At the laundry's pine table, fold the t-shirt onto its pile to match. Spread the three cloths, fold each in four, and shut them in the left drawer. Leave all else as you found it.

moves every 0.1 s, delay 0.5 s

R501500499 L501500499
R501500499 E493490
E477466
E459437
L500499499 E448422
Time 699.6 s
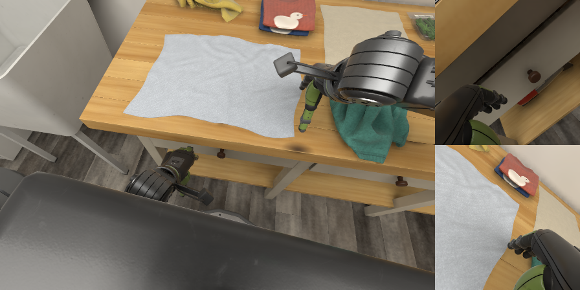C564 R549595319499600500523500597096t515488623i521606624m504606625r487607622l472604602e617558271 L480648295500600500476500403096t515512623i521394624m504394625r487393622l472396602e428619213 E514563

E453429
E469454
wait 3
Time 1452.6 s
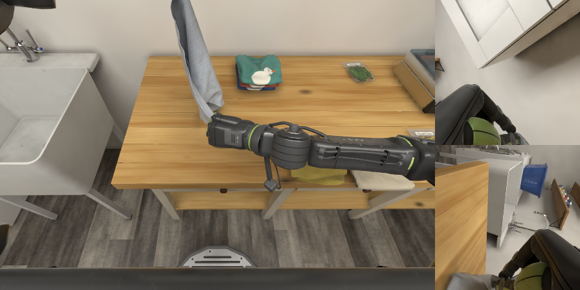C557 R501609333484552584401494484000t515538626i517551625m506545563r490543556l478542551e607579284 L477540381472571564547569444000t515461625i516447626m507455563r490457556l478458551e431521302 E500556

R518475494495499503500 L490507504500505499500e489513501
R516474494495499503500 L490508504500505499500
R515474493495498502500 L490508504500506500500
R513474494494497503500e505471488 L491507504500506500500
R512474494493497504500 L491509504500506500500
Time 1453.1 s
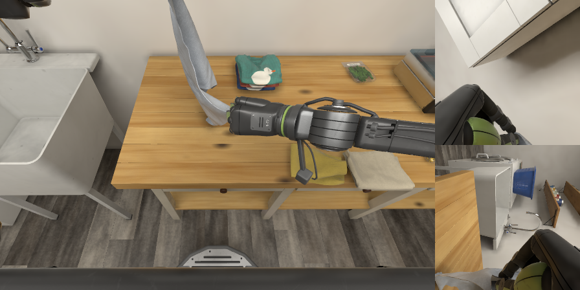C557 R512596330478559578402488482000t515538626i517551625m506545563r490543556l478542551e618563277 L473543384479572566541568439000t515461625i516447626m507455563r490457556l478458551e423524301 E500556

R511473495493498504500 L491510504500505500500
R510473494493498504500 L490511504500505500500
R510471495493497505500 L491511504500506499500
R509471495493497505500 L491511504500506499500
R507474495494497504500 L491511504500505500500
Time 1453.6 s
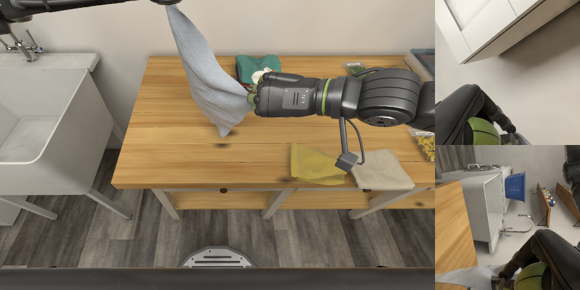C557 R521582328472564571404481480000t515538626i517551625m506545563r490543556l478542551e626548266 L468547387486573567536567435000t515461625i516447626m507455563r490457556l478458551e415528300 E500556

R505479495495498503500 L493509503501504500500
R504484496496498502500 L495507502501503500500
R503489497498499502500 L496505501500502500500
R501495497 L497502500
hold
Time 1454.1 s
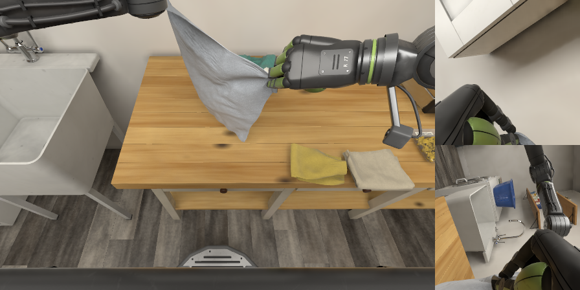C557 R527567326464570562407470479000t515538626i517551625m506545563r490543556l478542551e629545259 L464553390494573568529566431000t515461625i516447626m507455563r490457556l478458551e407532297 E500556

hold
R500499499 L499504500500500500500
R500497500500501500500 L499509502500501500500e507503505
R499495501500502500500 L501516503499503500500e507507506
R498494503500503500500 L502521504499504500500
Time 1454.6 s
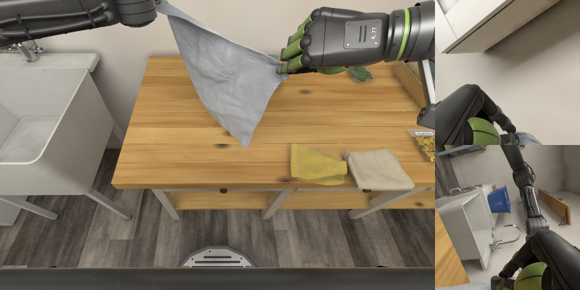C557 R529559325459572557409465478000t515538626i517551625m506545563r490543556l478542551e629545257 L462556392497573568525567430000t515461625i516447626m507455563r490457556l478458551e404535296 E500556

R498493505501504500500 L503527505498504499500
R498491506501504500500 L505530506498505499500
R497490507501504500500e494490512 L507531505498505499500
R496491507501505500500 L507531504498505500500
R496491508501505500500 L508530503497506500500e511513508
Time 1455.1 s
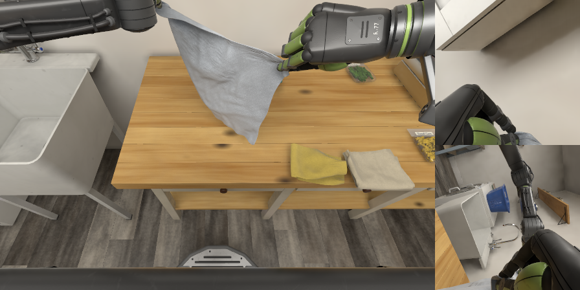C557 R529558326460571557409465480000t515538626i517551625m506545563r490543556l478542551e629545258 L463560393499574568524566429000t515461625i516447626m507455563r490457556l478458551e404536297 E500556

R496491509501504500500 L509530502497506499500
R495490510501504500500 L510529501498505499500
R494491510501504500500 L510529501498505499500
R494491510501505500500 L511528500498506499500
R494490510501505500500 L511527499498506499500e512514507
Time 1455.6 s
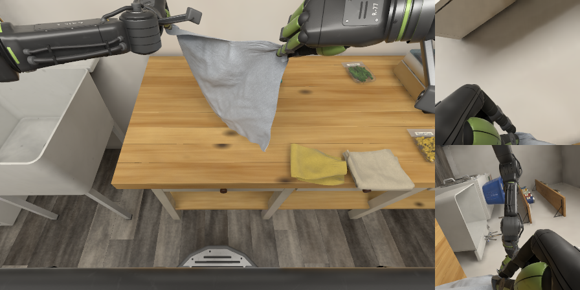C557 R528553330464571561407465486000t515538626i517551625m506545563r490543556l478542551e627541260 L467576396506576564518563424000t515461625i516447626m507455563r490457556l478458551e405544298 E500556

R494490510501505500500 L512526498497506499500
R493491511501506500500 L512525497496506498500
R492491512502507500500 L513525496495507497500
R490490513502507500500 L514526496495507497500
R489491514502507500500e484484517 L516525495496507497500
